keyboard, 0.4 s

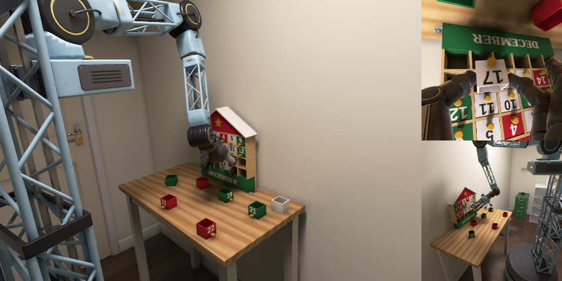R 34 404 1149, 32 64 70, -84 -15 52, 46, tips 0 -36 176, 30 94 177, 0 33 178, -30 103 173. Camera 562, -2 25 97, 100 7 0

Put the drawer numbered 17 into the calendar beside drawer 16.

> d3 f1 w3 x15
